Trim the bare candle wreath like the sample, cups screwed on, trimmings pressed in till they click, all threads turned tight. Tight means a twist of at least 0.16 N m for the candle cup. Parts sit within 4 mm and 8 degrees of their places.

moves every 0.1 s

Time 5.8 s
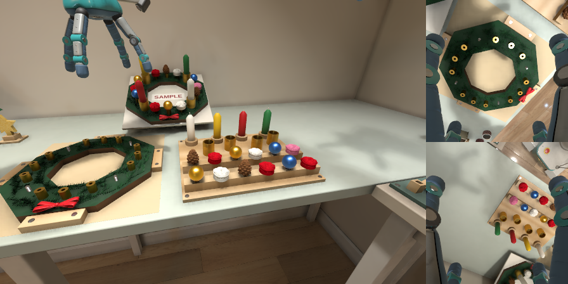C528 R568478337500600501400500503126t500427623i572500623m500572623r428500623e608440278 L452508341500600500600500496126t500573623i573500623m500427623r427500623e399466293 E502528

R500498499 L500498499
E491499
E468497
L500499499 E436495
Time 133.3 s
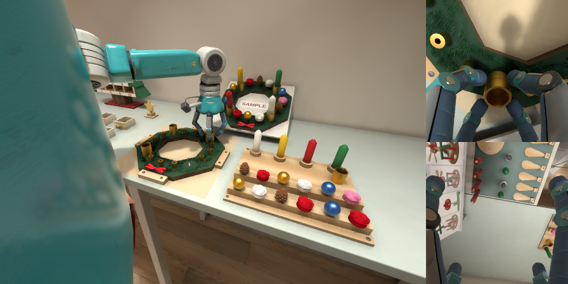C531 R629476233501600500445500584126t500427623i572500623m500572623r428500623e605442168 L501568379500600500400500505034t500524623i524500623m500477623r476500623e436511346 E557531

L500499500500500500500
hold
Lt500495500i495500500m500504500r504500500
L499498499500501500500t500494500i494500500m500505500
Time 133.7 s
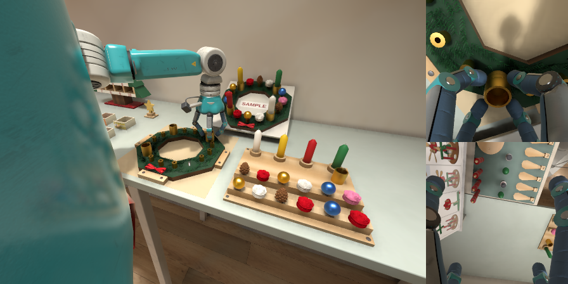C531 R629476233501600500445500584126t500427623i572500623m500572623r428500623e605442168 L501568379500600500400500505032t500523624i523500623m500477623r477500623e437512346 E557531

L499498499500503500500t500494500i494500500r505500500
L499499499500506500500i494500500m500505500r505500500
L500499500500510500500t500500499i494500499m500501500r501500500
L500499500500514500500t500494497i493500496m500506497r506500497
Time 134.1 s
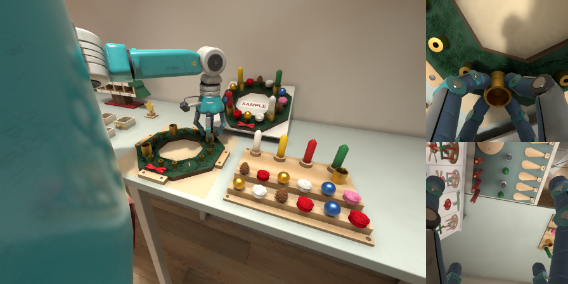C531 R629476233501600500445500584126t500427623i572500623m500572623r428500623e605442168 L501568379500600500401500514025t500519624i518500624m500481624r480500624e436511346 E557531

L500499500500520500500t500488495i487500493m500513494r513500494
L500499500500532499500r514500494
L500498500500543499500r513500494
L499498499499547500500
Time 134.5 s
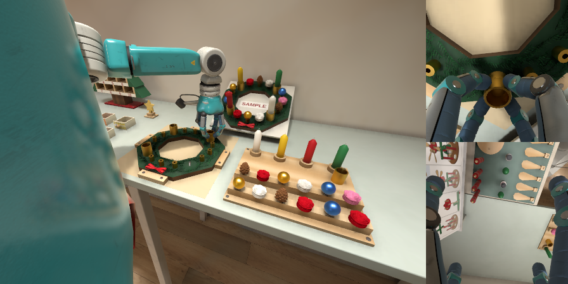C531 R629476233501600500445500584126t500427623i572500623m500572623r428500623e605442168 L501568379500600500418500557022t500518623i517500623m500482623r481500623e436508348 E557531

L499498500499548500500t500490495i487500493m500513494
L500498500500549500500i486500493r513500494
L500498500500549499500
L500498499499549499500t500489495m500514493r514500493
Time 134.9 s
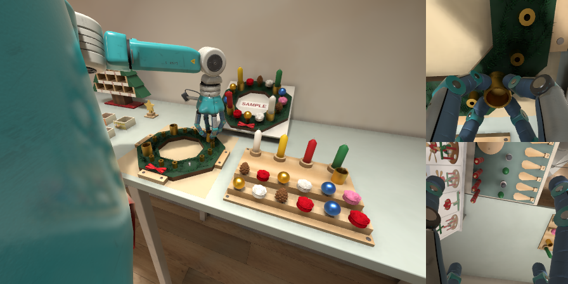C531 R629476233501600500445500584126t500427623i572500623m500572623r428500623e605442168 L501569379500600500477500597022t500518623i517500623m500482623r481500623e436504350 E557531

L499498500500549500500
L499498499500548500500i485500493
L499498499499548500500m500515493r515500493
L499498500499549500500t500488494i484500492e500497501
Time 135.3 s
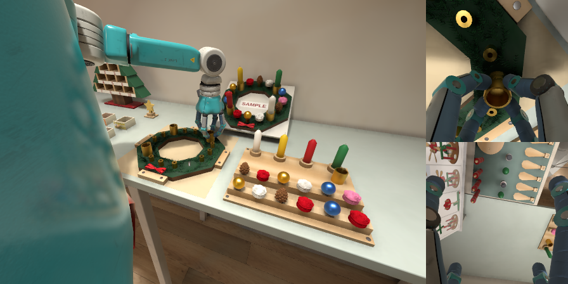C531 R629476233501600500445500584126t500427623i572500623m500572623r428500623e605442168 L501569379499600499548501588022t500518623i517500623m500482623r481500623e436500351 E557531

L499498500500546499500m500515492
L499498499500528499500m500516492r516500492
L499498499500510500500
Li483500491
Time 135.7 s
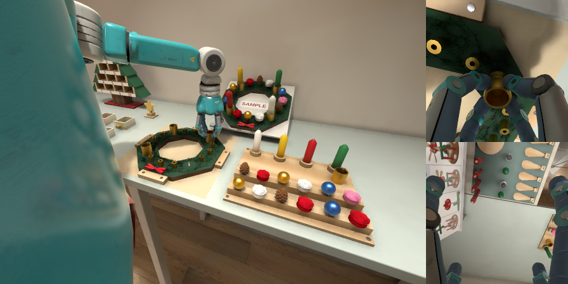C531 R629476233501600500445500584126t500427623i572500623m500572623r428500623e605442168 L501569379500600500581500559022t500517623i517500623m500482623r481500623e436500351 E557531

Lt500487494m500517492r517500492
Lt500490496i487500494m500513494r513500494
L499498500500499500500t500497498i495500498m500505498r505500498
L499498500500496500500t500501500i501500500m500499500r499500500
L500498500500488500500t500502500i502500500m500498500r498500500
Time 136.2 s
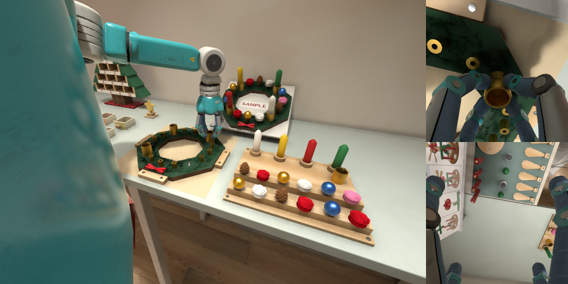C531 R629476233501600500445500584126t500427623i572500623m500572623r428500623e605442168 L501568379500600500579500561024t500519623i518500623m500481623r480500623e436500351 E557531

L500498500500479500500t500503500i503500500m500497500r497500500
L499499499500466500500t500504500i504500500m500496500r496500500
L499499499500456500500r497500500
L500499499501452500500t500502500i503500500m500499500r499500500
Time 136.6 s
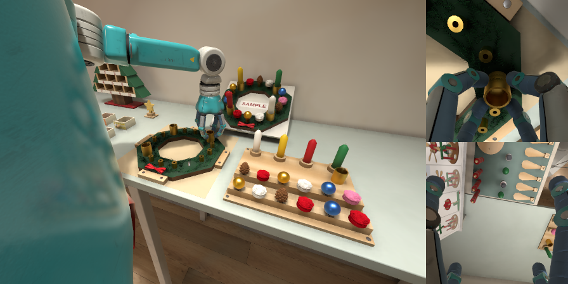C531 R629476233501600500445500584126t500427623i572500623m500572623r428500623e605442168 L501568379500600499542501591032t500523624i521500623m500477623r476500623e435501351 E557531

L500499499501450501500i502500500
L499499499500450500500m500499500
L499499500500450500500
L499499499500450500500e500511495
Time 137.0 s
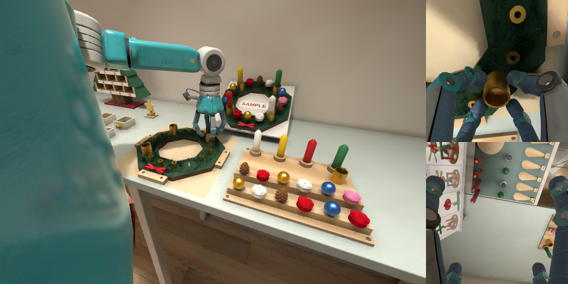C531 R629476233501600500445500584126t500427623i572500623m500572623r428500623e605442168 L501568379500600499469501595034t500523623i523500623m500476623r476500623e435504350 E557531

L499498500501450500500
L499499499501450501500
L500499500500450501500
L500499499500451500500
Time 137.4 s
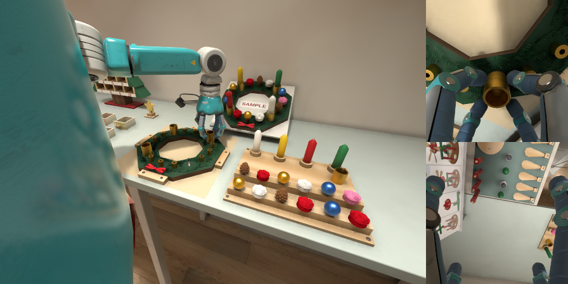C531 R629476233501600500445500584126t500427623i572500623m500572623r428500623e605442168 L501569379500600499412500548034t500523623i523500623m500476623r476500623e436508348 E557531

L499498500501454500500
L499498499500471500500
L500499499500489500500
hold
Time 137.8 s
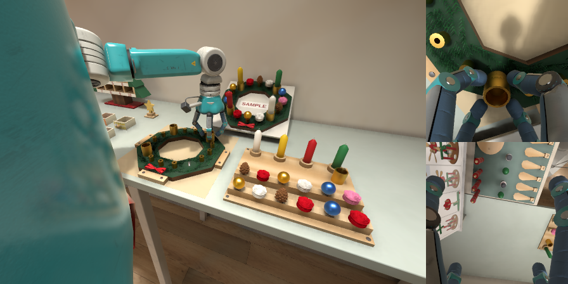C531 R629476233501600500445500584126t500427623i572500623m500572623r428500623e605442168 L501568379500600499400500505034t500523623i523500623m500476623r476500623e436511346 E557531

hold
L499498500500502500500t500495500i495500500m500504500r504500500
L499498500500504500500t500494500m500505500r505500500
L499499500500506500500t500494500i494500500m500505500r505500500
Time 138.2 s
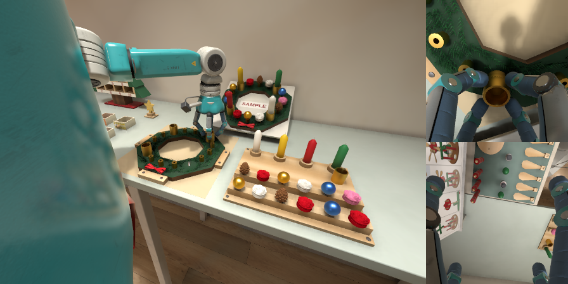C531 R629476233501600500445500584126t500427623i572500623m500572623r428500623e605442168 L501568379500600500400500507030t500521624i521500624m500477623r478500623e436511347 E557531

L499499500500509500500i494500500m500505500r505500500
L500499500500514500500t500500499i499500499m500501500r505500500
L500499500500520499500t500494497i492500496m500507497r506500497
L499499499500532499500t500489494i485500492m500514493r512500493
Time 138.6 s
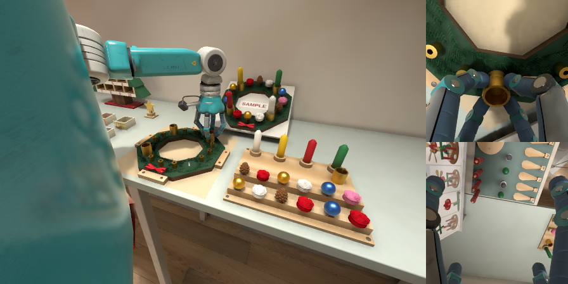C531 R630476233501600500445500584126t500427623i572500623m500572623r428500623e605442168 L501568379500600500404500528024t500518623i519500624m500481623r482500624e436509347 E557531

L499499499500543500500t500485493i479500489m500518490r517500490
L500498500500547500500t500487494i481500490
L500498500499548500500r516500492e500494503
L499498500499548500500m500517492
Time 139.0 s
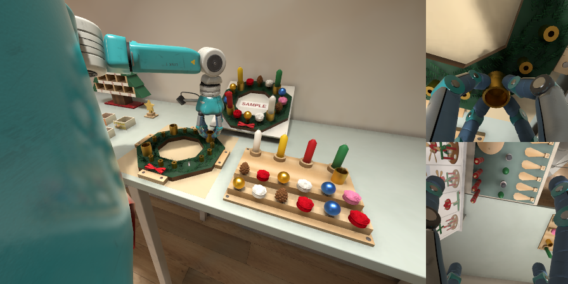C531 R629476233501600500445500584126t500427623i572500623m500572623r428500623e605443168 L501569379500600500444500583022t500517623i518500623m500482622r483500622e436506349 E557531

L499498500500548500500
L499498499500549499500
L499498499499549499500
L499498499499549500500
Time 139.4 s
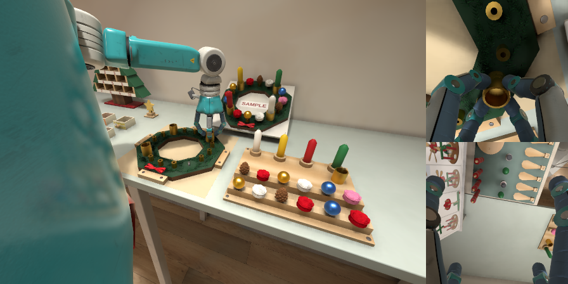C531 R629476233501600500445500584126t500427623i572500623m500572623r428500623e605442168 L501569379500600499513501599022t500517623i518500623m500482623r483500622e435502350 E557531

L499498500500549500500
L499498500500548500500
L499498500500545500500
L499498500500529500500
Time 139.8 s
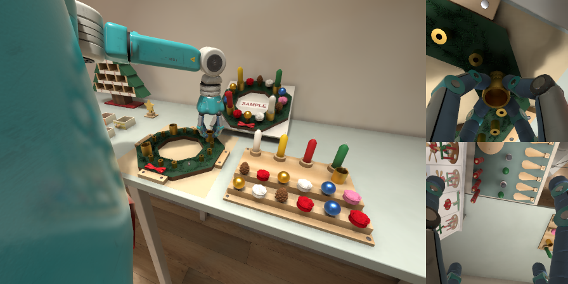C531 R629476233501600500445500584126t500427623i572500623m500572623r428500623e605442168 L501569379499600500575500566022t500517623i518500623m500482623r483500622e436499352 E557531

hold
hold
hold
L499498499499499500500t500494497i490500496m500509496r508500496
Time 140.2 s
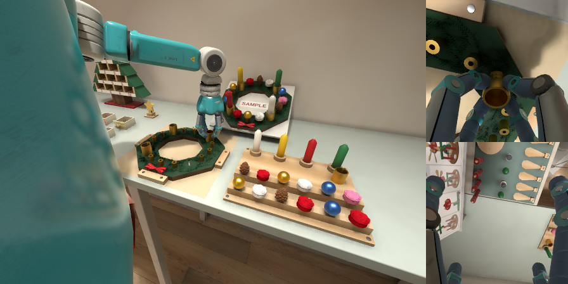C531 R629476233501600500445500584126t500427623i572500623m500572623r428500623e605442168 L501569379499600500581500559022t500517623i518500623m500482623r483500622e436499352 E557531

L499498499500496500500t500499500i499500500m500501500r501500500
L499498499500488500500t500501500i501500500m500498500r499500500
L499498499500479500500t500503500i502500500m500497500r498500500
L499499499500466500500t500503499i503500499m500497499r497500499e499507497
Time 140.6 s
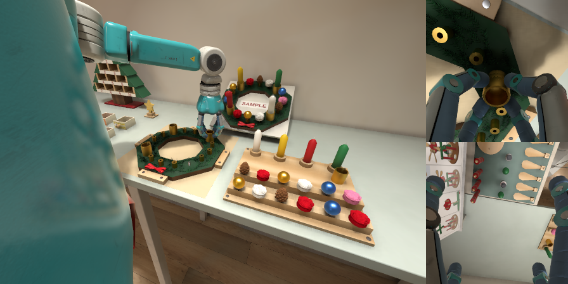C531 R629476233501600500445500584126t500427623i572500623m500572623r428500623e605442168 L501568379500600499569501573027t500519623i520500624m500479623r481500623e436499352 E557531

L499499499501456500500t500503500i503500500m500497500r497500500
L499499500501452500500t500502500i503500500m500498500
L500498500500452500500t500502500i502500500
L500499499500451500500r498500500
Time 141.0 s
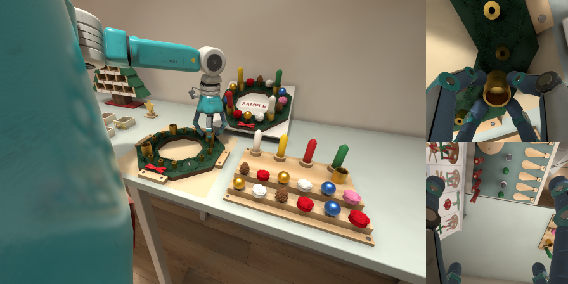C531 R630476233501600500445500584126t500427623i572500623m500572623r428500623e605442168 L501568379500600499497501600032t500523623i523500623m500477623r478500623e436502350 E557531

L500499499501450500500
L499499499501451500500
L499498500500451500500e501511495
L499499500500451500500
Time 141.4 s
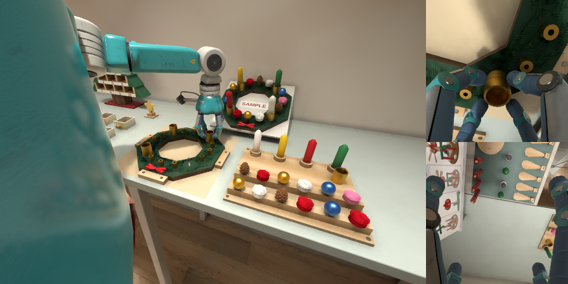C531 R629476233501600500445500584126t500427623i572500623m500572623r428500623e605442168 L501568379500600499430501571033t500523623i524500623m500477623r477500623e436506349 E557531

L500499499500451500500
L500498499501451501500
L500499499501454501500
L499499500500471500500
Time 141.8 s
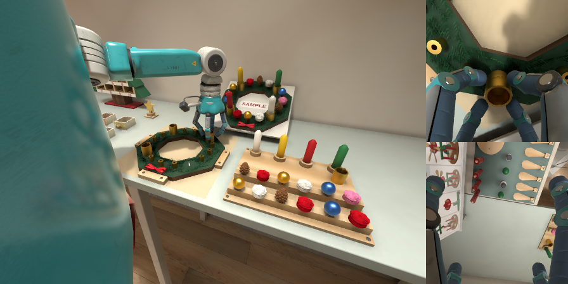C531 R629476233501600500445500584126t500427623i572500623m500572623r428500623e605442168 L501569379500600500401500511033t500523623i524500623m500477623r476500623e436510347 E557531

hold
hold
hold
L500498499500501500500t500495500i495500500m500504500r504500500
L500498499500503500500
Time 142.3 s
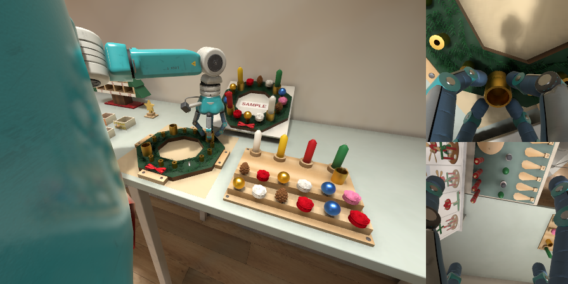C531 R629476233501600500445500584126t500427623i572500623m500572623r428500623e605442168 L501568379500600499400500508029t500521623i522500623m500478623r478500623e436511347 E557531

L499499500500507500500t500495500i495500500m500504500
L499499500500510500500t500501500i495500500m500505500r504500500
L500499500500514500500t500501500i495500500m500502500r499500500
L500499499500519499500t500496498i496500498m500504498r503500498
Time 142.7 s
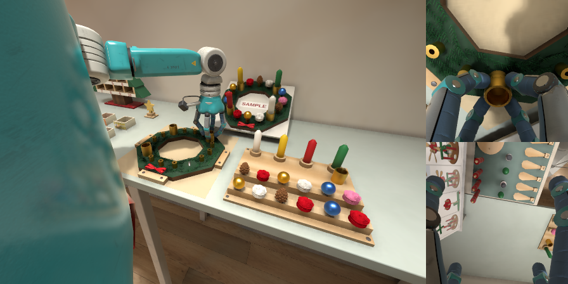C531 R629476233501600500445500584126t500427623i572500623m500572623r428500623e605442168 L501568379499600499403500523026t500521623i519500624m500481623r480500623e436510347 E557531

L499499500500531499500t500490496i489500494m500510495r510500495
L499499500500542500500t500489496i487500493m500512494r513500495
L500498500500547500500
L500498500499548500500
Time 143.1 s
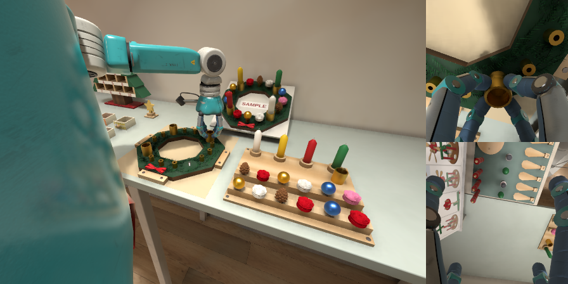C531 R630476233501600500445500584126t500427623i572500623m500572623r428500623e605442168 L501569379500600500437500578022t500518623i517500623m500483622r481500622e436506349 E557531

L500498500499549499500r512500495
L500498500500549499500t500490496m500512495
L500498499500548500500t500490495i487500494m500512494e500496502
L500498499500548500500r513500494
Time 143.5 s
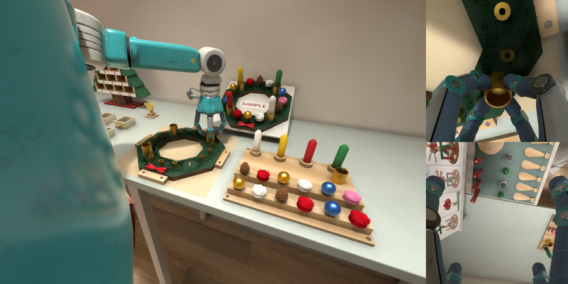C531 R628477233501600500445500583126t500427623i572500623m500572623r428500623e604443167 L499569378500600500505500600022t500518623i517500623m500483622r481500622e434504349 E557531

L500498499499549500500m500513494
L499498500499549500500
L499498500499548499500
L499498500500545499500
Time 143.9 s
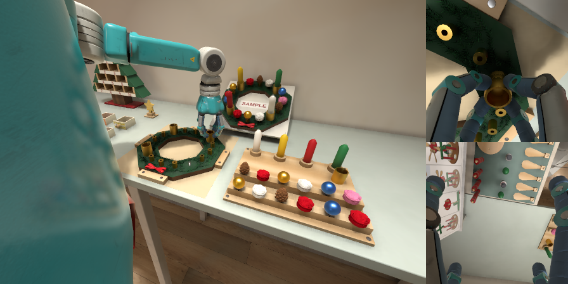C531 R629476233501600500445500584126t500427623i572500623m500572623r428500623e605442168 L501569379500600499564501577022t500518623i517500623m500483622r481500622e436500351 E557531

L499498499500528500500
L499498499500510500500
hold
hold
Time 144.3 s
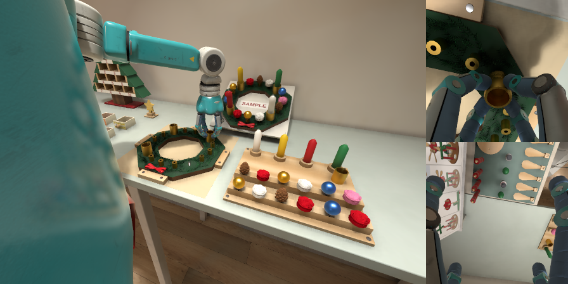C531 R629476233501600500445500584126t500427623i572500623m500572623r428500623e605442168 L501569379500600499582500558022t500518623i517500623m500483622r481500622e436499352 E557531

L500498500500498500500t500492497i490499496m500510496r510499496
L500498500500496500500t500497499i497500499m500503499r504500499
L499498499500489500500t500501500i501500500m500499500r499500500
L499498499500479500500t500502500i502500500m500498500r498500500
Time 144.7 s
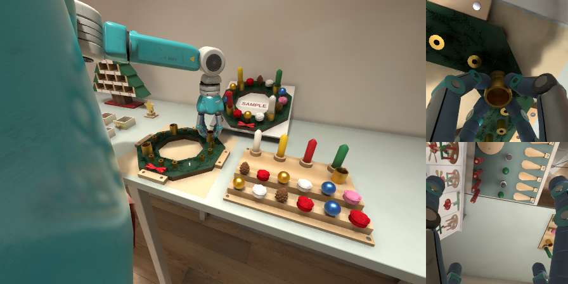C531 R630476233501600500445500584126t500427623i572500623m500572623r428500623e605442168 L501568379500600499573500568025t500520623i519500623m500481623r480500623e436499351 E557531

L499499499500466501500t500503500i503500500m500497500r497500500
L499499499500456501500
L500499500501452500500r498500500
L500499500501451500500t500501500i503500500m500498500r499500500e500510496
